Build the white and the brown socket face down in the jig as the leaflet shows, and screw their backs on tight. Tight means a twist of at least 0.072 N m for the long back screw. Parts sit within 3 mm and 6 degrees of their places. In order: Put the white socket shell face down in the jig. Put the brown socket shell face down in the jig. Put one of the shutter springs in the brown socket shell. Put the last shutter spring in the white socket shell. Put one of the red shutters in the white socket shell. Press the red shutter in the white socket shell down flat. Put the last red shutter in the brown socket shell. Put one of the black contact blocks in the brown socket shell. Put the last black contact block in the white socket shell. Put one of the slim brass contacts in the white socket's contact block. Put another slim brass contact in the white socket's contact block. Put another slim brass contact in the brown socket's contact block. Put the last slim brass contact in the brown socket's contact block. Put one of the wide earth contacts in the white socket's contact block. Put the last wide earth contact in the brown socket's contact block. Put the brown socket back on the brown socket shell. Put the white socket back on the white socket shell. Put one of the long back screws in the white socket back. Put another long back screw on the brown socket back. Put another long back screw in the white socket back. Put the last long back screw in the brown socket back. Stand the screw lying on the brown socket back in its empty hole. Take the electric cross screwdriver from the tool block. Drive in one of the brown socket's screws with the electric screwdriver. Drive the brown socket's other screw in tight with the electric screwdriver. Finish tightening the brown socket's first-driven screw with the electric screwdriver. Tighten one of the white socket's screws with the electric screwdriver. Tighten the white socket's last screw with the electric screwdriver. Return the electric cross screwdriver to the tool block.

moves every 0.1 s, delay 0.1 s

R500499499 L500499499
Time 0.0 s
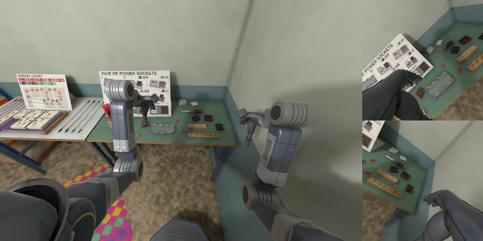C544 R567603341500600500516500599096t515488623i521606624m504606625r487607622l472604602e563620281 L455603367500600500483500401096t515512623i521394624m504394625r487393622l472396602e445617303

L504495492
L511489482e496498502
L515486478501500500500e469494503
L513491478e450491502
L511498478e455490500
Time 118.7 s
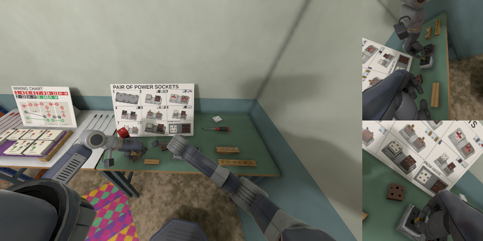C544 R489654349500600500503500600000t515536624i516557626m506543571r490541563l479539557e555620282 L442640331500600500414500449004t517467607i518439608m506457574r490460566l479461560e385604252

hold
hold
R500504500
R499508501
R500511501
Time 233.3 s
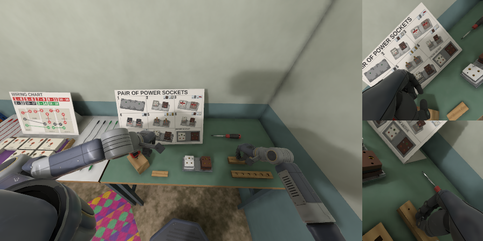C544 R580660340500600501468499595000t515540624i524551626m507553625r490540566l479539559e598618239 L463618326500600500484500401004t517467607i518439608m506457574r490460566l479461560e382586285

R499488499
R499495499
hold
hold
R485495498500500499500
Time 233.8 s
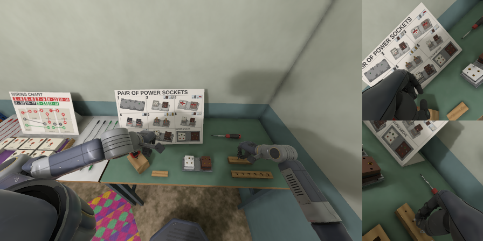C544 R580656340500600501468499595000t515540624i524550626m507552625r490540564l479539558e600616239 L463617326500600500484500401004t517467607i518439608m506457574r490460566l479461560e382586285

R470489496500501498500
R458485495500501497500
R451483494500500497500
R448483494500500497500e494502520
R448484493500500497500e494500525
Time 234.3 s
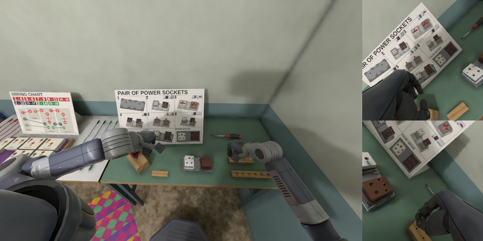C544 R561649338504600501468501595000t515540624i524550626m507552625r490540564l479539558e597618243 L463617326500600500484500401004t517467607i518439608m506457574r490460566l479461560e382586285

R447486493500500496500e491501529
R447488494500500496500e487501532
R449493494501500497500e485500532
R454500494501500497500
R470512496
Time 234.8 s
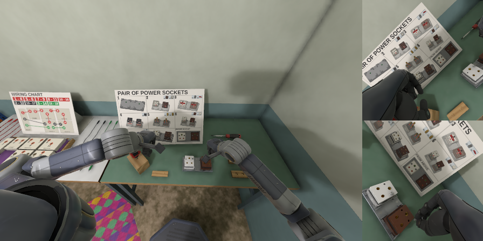C544 R533644335510599501469502595000t515541624i524550626m507552625r490540564l479539558e591619258 L463617326500600500484500401004t517467607i518439608m506457574r490460566l479461560e382586285

R487521498
R496516498
R499506499
hold
hold
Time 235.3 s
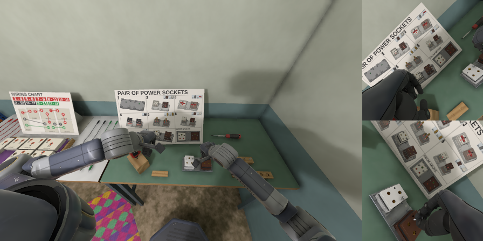C544 R528650334511599501469502595000t515541624i524550626m507552625r490540564l479539558e587621260 L463617326500600500484500401004t517467607i518439608m506457574r490460566l479461560e382586285

R495500502
R492502503
R494502503
R498502501
R500502500
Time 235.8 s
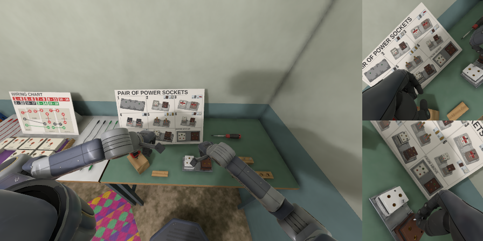C544 R526651336511599501469502595000t515541624i524550626m507552625r490540564l479539558e586621261 L463617326500600500484500401004t517467607i518439608m506457574r490460566l479461560e382586285

R500502500
R500502500
R499502499
hold
hold
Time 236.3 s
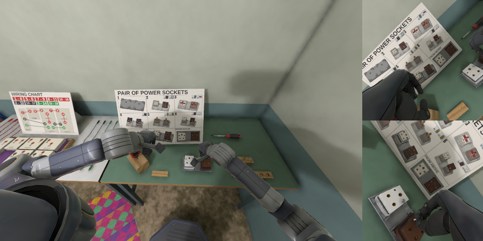C544 R526652336511599501469502595000t515541624i524550626m507552625r490540564l479539558e586622261 L463617326500600500484500401004t517467607i518439608m506457574r490460566l479461560e382586285

R499500499
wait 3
R499503499
R499506499
R498507498
R498507498
R499504499
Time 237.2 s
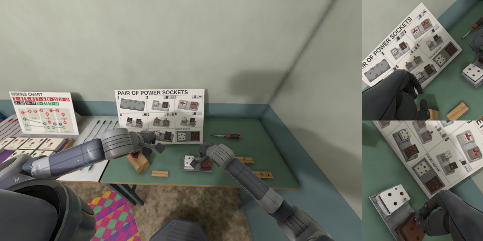C544 R526654336511599501469502595000t515541624i524550626m507552625r490540564l479539558e585622260 L463617326500600500484500401004t517467607i518439608m506457574r490460566l479461560e382586285

Rr500500499
hold
R499500499
hold
hold
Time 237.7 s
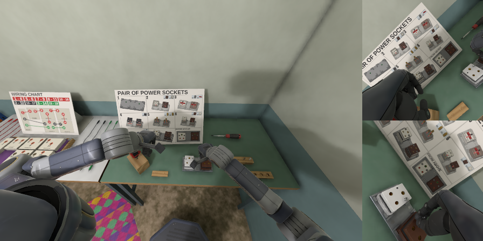C544 R526656336511599501469502595000t515541624i523549625m507552625r490540564l479539558e585623259 L463617326500600500484500401004t517467607i518439608m506457574r490460566l479461560e382586285

hold
R499501499
hold
hold
hold
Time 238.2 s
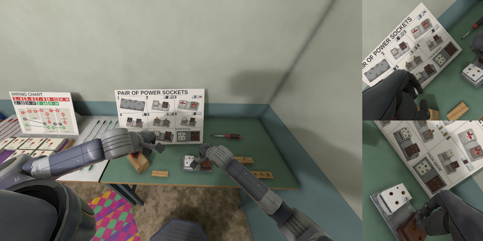C544 R526656336511599501469502595000t515542624i523549625m507552625r490540564l479539558e585623259 L463617326500600500484500401004t517467607i518439608m506457574r490460566l479461560e382586285

Rt500499500i500501500m500501500 L499486499
R499498499t500494501i501508502m500506501r500500501l500500501 L498470499
R499487499t500488500i501512500m500512500r500500502l500500502e504493509 L495458500e502476517
R502475499500501500500t500497500i501506500m500503500 L490452501e499472513
R517473500500504501500t500494500i500511500m500506500 L481452502e494475501
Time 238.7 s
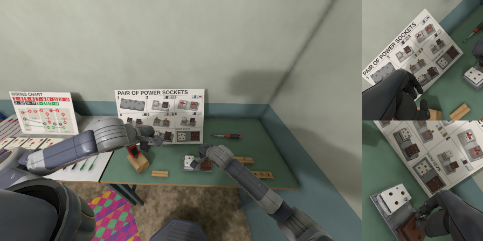C544 R526654336511599501469502595006t515536625i524555626m507558625r490540565l478539559e586622260 L462606326500600500484500401004t517467607i518439608m506457574r490460566l479461560e383581289

R533477501500507502500i500506500r500500501 L472458503e486474484
R545484502500509502500 L462468505e481482468
R549493502500510502500m500501500 L456482507e483499461
R550498502500510503500 L454504508e489521458
R549501502500510503500 L456523507e495535457
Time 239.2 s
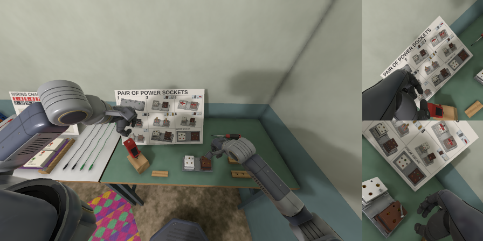C544 R545644337508600500481501598018t515530625i524564626m507564625r490540566l478539560e592620254 L446587329500600500484500401004t517467607i518439608m506457574r490460566l479461560e375571278

R550503503500510502500 L461535506e504545462
R550504503500510502500 L465541505
R550505502500511502500 L469544505
R548507501501510502500 L472544504
R542514501501509502500 L477538503
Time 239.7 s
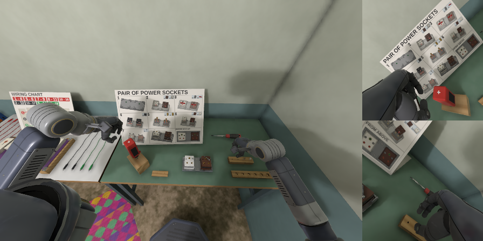C544 R572645339503600499501501600018t515530625i524564626m507564625r490540566l478539560e595620243 L426605333501600500483500401004t517467607i518439608m506457574r490460566l479461560e378594255

R533520501500507502500e500501492 L483529501
R519524501500504500500e498502494 L490516500
R507524500
R500515499
hold
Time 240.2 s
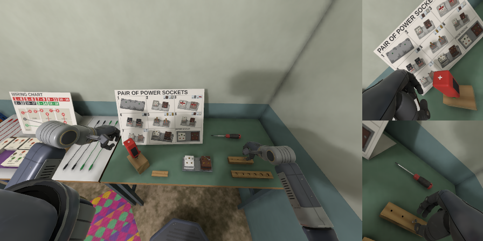C544 R587656340500600500511500599018t515530625i524564626m507564625r490540566l478539560e593622238 L419618334500600500483500401004t517467607i518439608m506457574r490460566l479461560e383603246

hold
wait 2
L498500500
L497501500
R499499500 L497501499
hold
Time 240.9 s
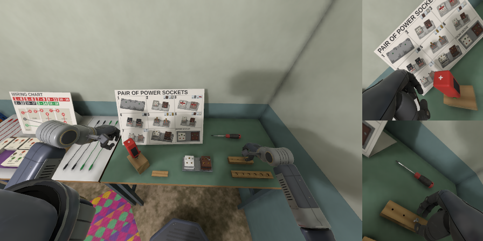C544 R587658340500600500511500599018t515530625i524564626m507564625r490540566l478539560e593622237 L418618334500600500483500401004t517467607i518439608m506457574r490460566l479461560e383603246

R499499499
hold
R499500499
R499505499
R500511498500500501500
R500513498
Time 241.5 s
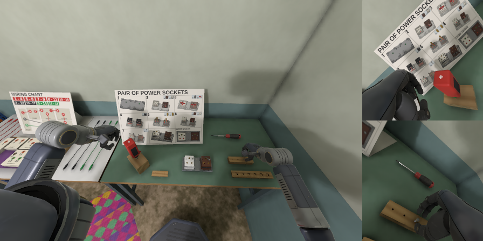C544 R588659340500600500511500599018t515530625i524564626m507564625r490540566l478539560e593622237 L418618334500600500484500401004t517467607i518439608m506457574r490460566l479461560e383603245

R499512499
R499507499
hold
hold
hold
R498499500501501499500
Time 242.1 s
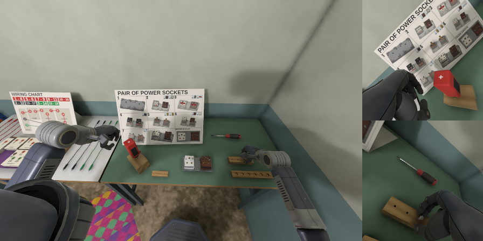C544 R588663340499600500511500599018t515530625i524564626m507564625r490540566l478539560e591624236 L418618334500600500484500401004t517467607i518439608m506457574r490460566l479461560e383603245

Rt500505500i500495500m500496500
Rt500506500i500494500m500495500
Rt500506500i499494500m500495500
Rt500506500i499493500m500495500
Rt500505500i500494500m500495500
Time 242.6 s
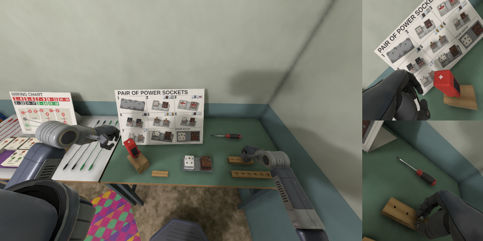C544 R588663340500600501512499599008t515536625i524558626m507559625r490540566l478539560e590624236 L418618334500600500484500401004t517467607i518439608m506457574r490460566l479461560e383603245

Rt500506500i500494500m500495500
R499499499m500494500
R499494499t500503499i499498499m500499499r500500499
R499489499l501500499
R499484499i500499499r500500498
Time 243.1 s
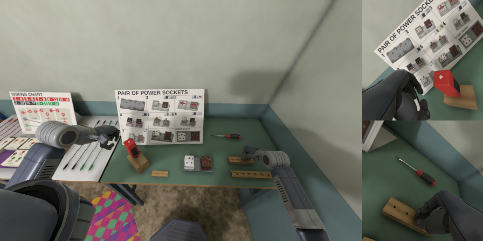C544 R588662340500600500512499599000t515540625i524552626m507553626r490540566l478539560e590624236 L418618334500600500484500401004t517467607i518439608m506457574r490460566l479461560e383603245

R499481499l500500499
R499487499l500500499
hold
hold
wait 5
R485496498e502499504
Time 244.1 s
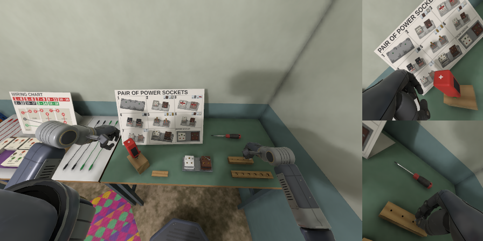C544 R588656340500600500512499599000t515541625i524552625m507554625r490540564l479539558e592622238 L418618334500600500484500401004t517467607i518439608m506457574r490460566l479461560e383603245

R470491497
R458487497499500499500
R450486497
R447486497
R447486496500500499500e494500523
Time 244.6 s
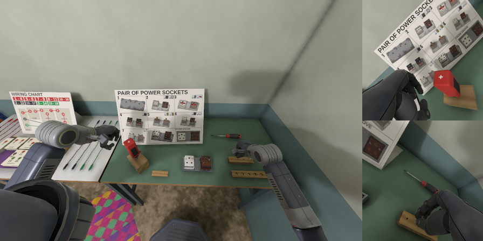C544 R571651339501600500512500599000t515541624i524552625m507554625r490540564l479539558e590624241 L418618334500600500484500401004t517467607i518439608m506457574r490460566l479461560e383603246

R448486496
R448487496499500499500 L499500499
R447488496
R446489497499500499500e488493538
R446491497e486491539
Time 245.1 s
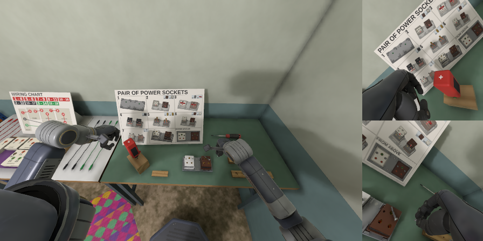C544 R543644337502600499512501599000t515541624i524552625m507554625r490540564l479539558e585624256 L418618334500600500484500401004t517467607i518439608m506457574r490460566l479461560e383603246

R446492497e481491539
R446493496e475491538
R447495496500499499500e472491535
R453504496e473493526
R462515497
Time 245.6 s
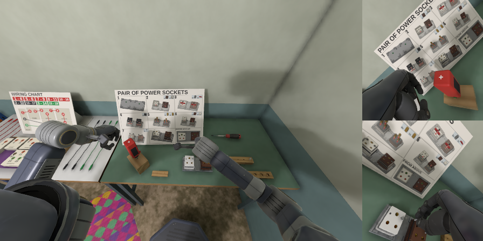C544 R514640336504600498512502599000t515541624i524552625m507554625r490540564l479539558e573619276 L418618334500600500484500401004t517467607i518439608m506457574r490460566l479461560e383603245

R477523498500500500500
R491525498
R498516499
R499506499
hold
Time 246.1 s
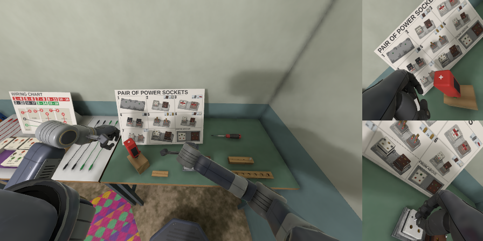C544 R504650335504600498512502599000t515541624i524552625m507554625r490540564l479539558e567621277 L419618334500600500484500401004t517467607i518439608m506457574r490460566l479461560e383603245

hold
R496500502
R493501504
R495502503
R498503501
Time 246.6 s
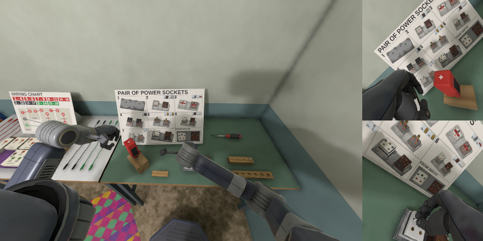C544 R502651336504600498512502599000t515541624i524552625m507554625r490540564l479539558e566620278 L418618334500600500484500401004t517467607i518439608m506457574r490460566l479461560e383603245

R500502500
R500502499
R500502499
R499502499
hold
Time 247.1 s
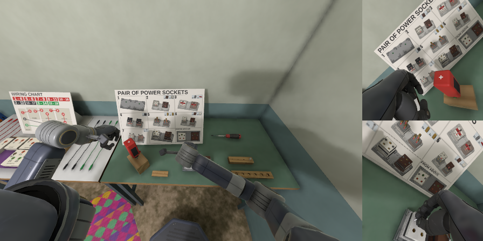C544 R502652337504600498512502599000t515541624i524552625m507554625r490540564l479539558e566621278 L418618334500600500484500401004t517467607i518439608m506457574r490460566l479461560e383603245

hold
hold
R499503499
R499507499
R499508500
R499507500
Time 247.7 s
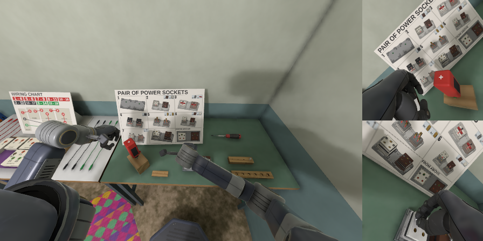C544 R502654336504600498512502599000t515541624i524552625m507554625r490540564l479539558e566621277 L418618334500600500484500401004t517467607i518439608m506457574r490460566l479461560e383603245

hold
hold
hold
Rt500500499i499500500m500501500
R499500499t500495500i500506500m500505500r500500501l500500501
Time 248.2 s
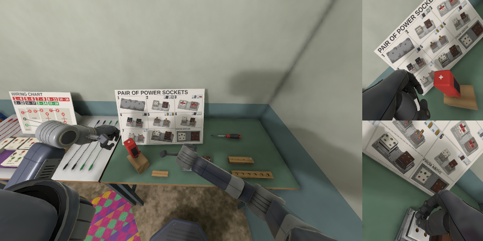C544 R502656337504600498512502599000t515541624i524552625m507554625r490540564l479539558e566622277 L418618334500600500484500401004t517467607i518439608m506457574r490460566l479461560e383603245

Rt500488500i501511501m500510500r500500502
Rt500487500i500514500m500511500l500500502
Rt500491500i501510500l500500501
Ri500504499
hold
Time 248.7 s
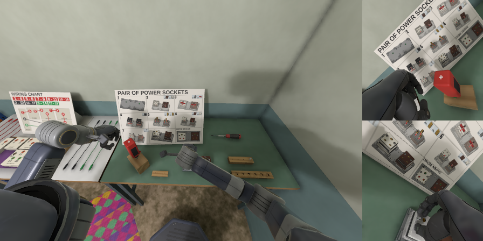C544 R502656337504600498512502599020t515530624i524564626m507565625r490540566l479539560e566622276 L418618334500600500484500401004t517467607i518439608m506457574r490460566l479461560e383603245

Ri499500500
R499492499
R499480499e501491511
R507470499t500502500i500499500
R522467500r500500499l500500499
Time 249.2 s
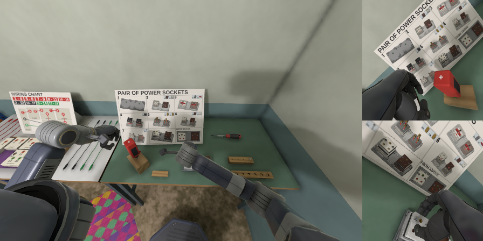C544 R503650337504600498512502599024t515527624i523566625m507567625r490540566l479539560e566620278 L419618334500600500483500401004t517467607i518439608m506457574r490460566l479461560e383603245

R536473500t500501500r499500500l501500500
R546484500t500501500i500499500m500499500r500500499l500500499
R550493500500500501500t500501500i500498500m500497500r500500501l500500501e529505474
R551496501i500499500m499500500r500501500l501500500e528504471
R552498501t500501500m499500500r500500499l500500499e524504470
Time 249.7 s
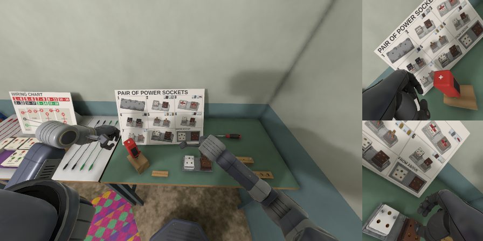C544 R525640337503600498512502599020t515529624i524564625m507565625r490540566l479539559e577620272 L418618334500600500484500401004t517467607i518439608m506457574r490460566l479461560e383603245

R551499500500500500500i500499500m500499500r500500499l500500499e521503469
R551500500m500499500e518503470
R551501501501500500500e515501471
R552502501t500501500r500500501l500500501e513500473
R552503500500500501500t499500500m500499500e511499476
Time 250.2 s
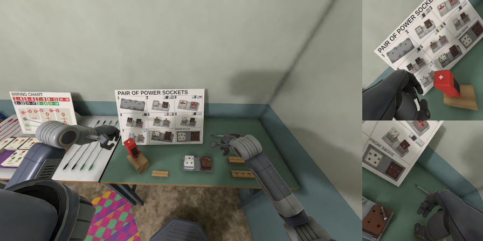C544 R554640338502600499512501599019t515530624i524563625m506565625r490540565l479539559e588623255 L418618334500600500484500401004t517467607i518439608m506457574r490460566l479461560e383603245

R551504500500500501500e511498479
R551505501e511496483
R551506501501500500500e510495485
R551508500e509495487
R544514500e506497490
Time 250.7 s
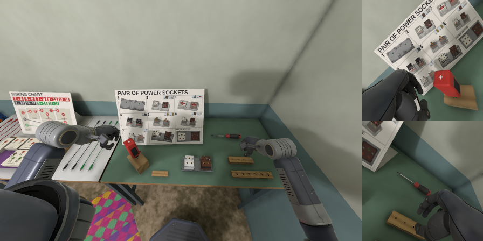C544 R583643339501600500511500599018t515530624i524563625m506564625r490540566l478539560e594621243 L418618334500600500484500401004t517467607i518439608m506457574r490460566l479461560e383603245

R532522500501500500500
R519527500
R508528499500500500500
R501522499
R499510499
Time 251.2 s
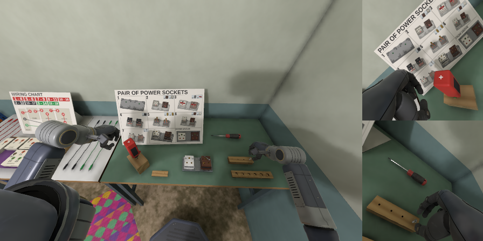C544 R596655340500600500511500599018t515530624i524563625m506564625r490540566l478539560e592622238 L418618334500600500484500401004t517467607i518439608m506457574r490460566l479461560e383603246

hold
hold
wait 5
R499504499
R500510499
R500513499
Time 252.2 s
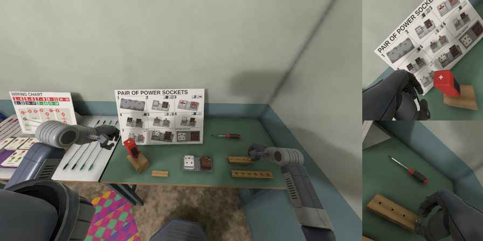C544 R596658340500600500511500599018t515530624i524563625m506564625r490540566l478539560e591623237 L418618334500600500484500401004t517467607i518439608m506457574r490460566l479461560e383603246

R499512499
R498507499
R499502499
hold
hold
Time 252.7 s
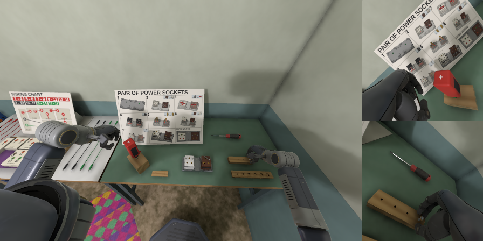C544 R596663340500600500511500599018t515530624i524563625m506564625r490540566l478539560e589625237 L418618334500600500484500401004t517467607i518439608m506457574r490460566l479461560e383603246

hold
R499499499500500501500t500504500i500496500m500497500
Ri500495500m500496500
Rt500505500i500495500m500496500
R499500499t500504500i500495500m500496500
Rt500504500i500495500m500496500
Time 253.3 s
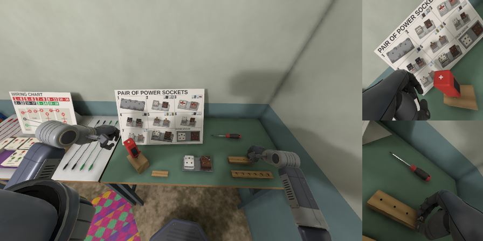C544 R596663340499600500511500599009t515535624i524558625m506560625r490540566l478539560e589624237 L418618334500600500484500401004t517467607i518439608m506457574r490460566l479461560e383603246

Rt500504500i500494500m500496500
Rt500504500i500495500m500496500
Rt500504500m500496500
R499498499t500504500m500495500
R499494499t500501499i500498499m500500499
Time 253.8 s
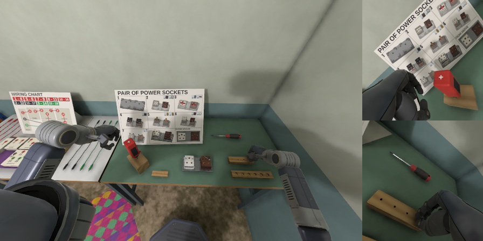C544 R596663340499600500511500599000t515540625i524552626m506554625r490540566l478539560e589624237 L418618334500600500484500401004t517467607i518439608m506457574r490460566l479461560e383603246

R499489499m500501499r500500499l501500499e507495502
R499484499t500502499i499498499m500500499e509493503
R499481499m500499500r500500498e508494504
R498487499l500500499e506496503
Ri500498500
